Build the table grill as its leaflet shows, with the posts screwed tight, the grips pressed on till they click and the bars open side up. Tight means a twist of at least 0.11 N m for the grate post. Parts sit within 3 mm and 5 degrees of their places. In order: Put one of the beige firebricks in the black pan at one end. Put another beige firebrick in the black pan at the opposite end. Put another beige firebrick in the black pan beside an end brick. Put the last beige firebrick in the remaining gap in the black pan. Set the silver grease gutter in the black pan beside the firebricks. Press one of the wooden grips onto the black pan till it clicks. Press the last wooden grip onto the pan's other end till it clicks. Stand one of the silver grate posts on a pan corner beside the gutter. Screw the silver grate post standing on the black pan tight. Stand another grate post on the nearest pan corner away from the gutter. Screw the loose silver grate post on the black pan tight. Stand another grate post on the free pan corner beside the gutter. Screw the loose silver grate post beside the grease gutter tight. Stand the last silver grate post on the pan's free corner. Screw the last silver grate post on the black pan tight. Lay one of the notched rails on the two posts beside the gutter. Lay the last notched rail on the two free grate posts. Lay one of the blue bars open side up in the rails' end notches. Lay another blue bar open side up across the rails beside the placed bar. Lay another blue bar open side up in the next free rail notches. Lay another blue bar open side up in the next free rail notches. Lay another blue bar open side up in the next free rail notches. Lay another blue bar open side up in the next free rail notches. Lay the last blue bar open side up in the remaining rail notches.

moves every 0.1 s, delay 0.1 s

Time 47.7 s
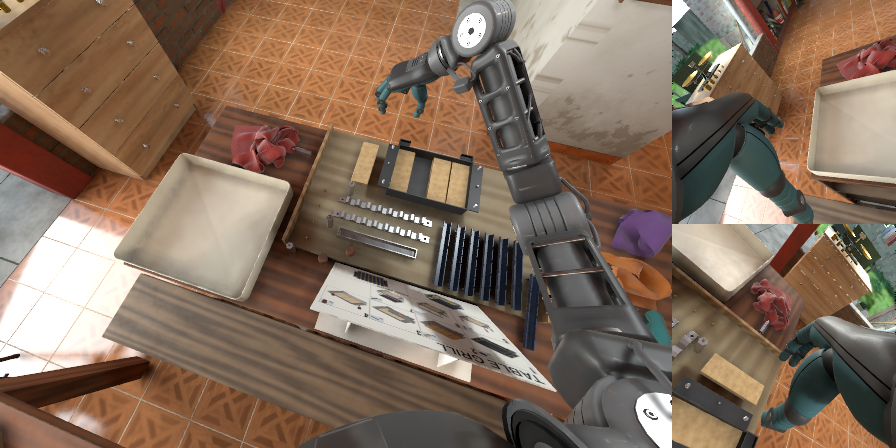C568 R533612372510599512405506530067t515506625i523587625m507588625r490540566e593601292 L366584267500600499526499404096t515512623i521394624m504394625r487393622e372595176 E485568

R470521512501499505500
R484533506
R495540502
R499541500
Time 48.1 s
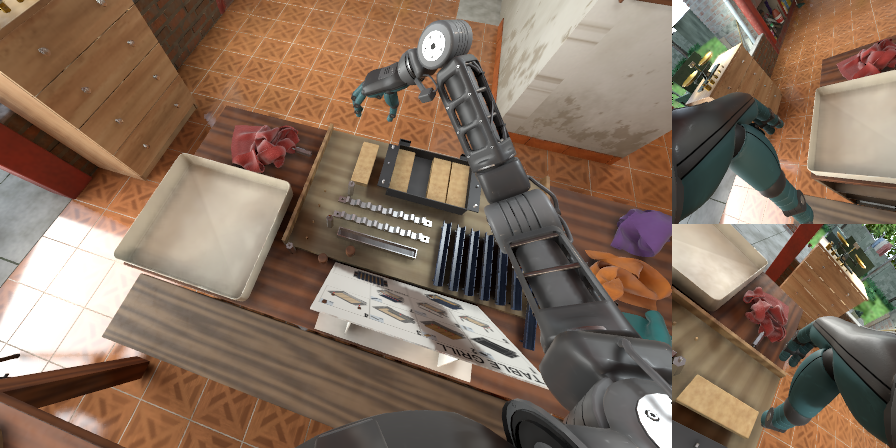C568 R521622377504599513404500529067t515506625i523587625m507588625r490540566e583603294 L366584267500600499526499404096t515512623i521394624m504394625r487393622e372595176 E485568

R501541500
R501541500
R500541500
R500541500
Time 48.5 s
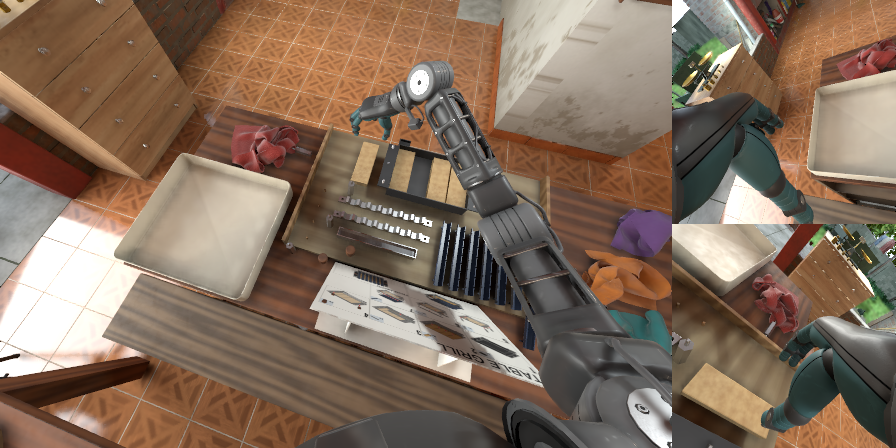C568 R521640377504599513404500529067t515506625i523587625m507588625r490540566e583610290 L366584267500600499526499404096t515512623i521394624m504394625r487393622e372595176 E485568

R500542500
R500540500
R500536500
R500529500
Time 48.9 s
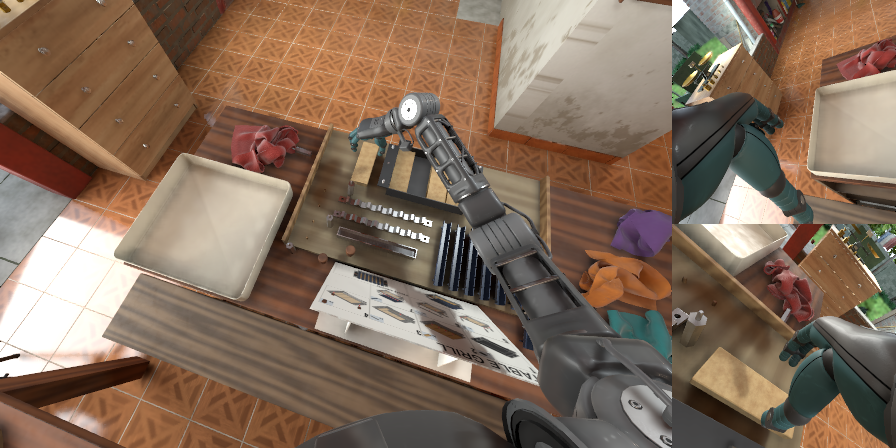C568 R521658377504599513404500529067t515506625i523587625m507588625r490540566e581615287 L366584267500600499526499404096t515512623i521394624m504394625r487393622e372595176 E485568

R500517499
hold
hold
hold
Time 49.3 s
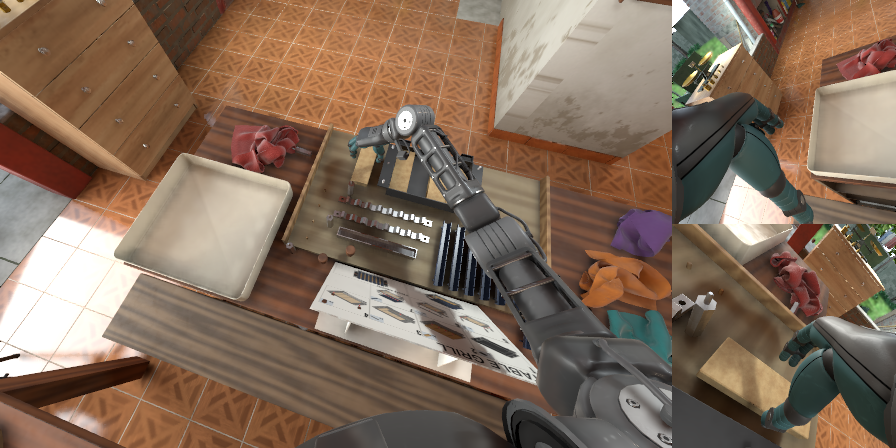C568 R521664377504599513404500529067t515506625i523587625m507588625r490540566e580617286 L366584267500600499526499404096t515512623i521394624m504394625r487393622e372595176 E485568

R500507501
R500515501
R500518500
R500516499
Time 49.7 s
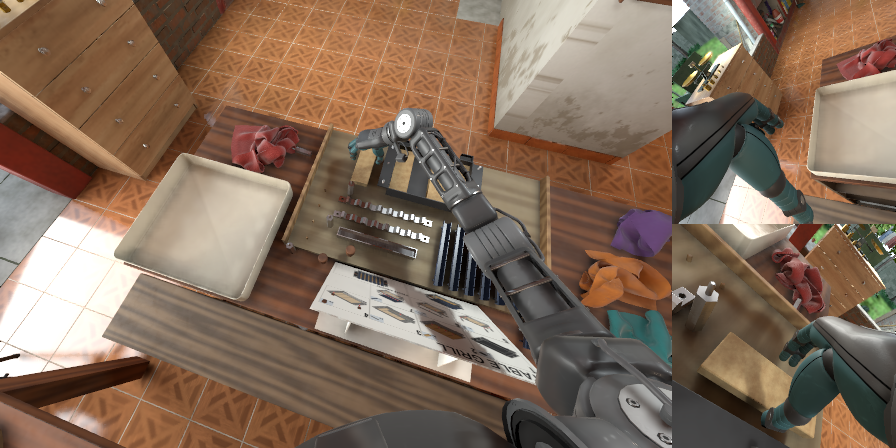C568 R521668377504599513404500529067t515506625i523587625m507588625r490540566e579617285 L366584267500600499526499404096t515512623i521394624m504394625r487393622e372595176 E485568

R500510500501500500500
hold
hold
Rt500505500i500494500m500494500
Rt500511500i500488500m500488500
